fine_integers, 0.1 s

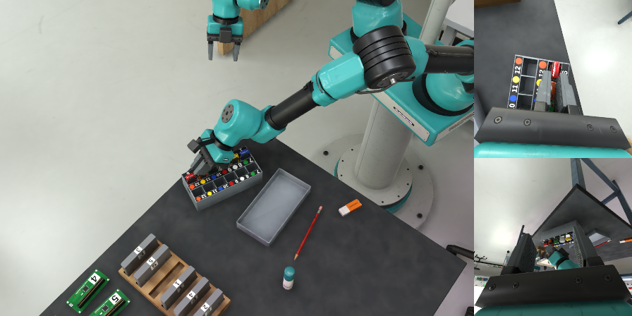R 570 -233 219, 27 20 -94, -83 54 -13, 58. L 793 -27 96, 66 -9 -75, -14 -99 0, 10. Camera 1122 681 1332, -29 -46 -84, -82 57 -3
57026,-23262,21916,-13606,24485,559,5800,79317,-2681,9556,28882,-2002,10929,1042

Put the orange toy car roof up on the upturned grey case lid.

57198,-22174,21606,-10647,25879,1980,5800,79343,-2788,12857,28885,-2007,10924,0
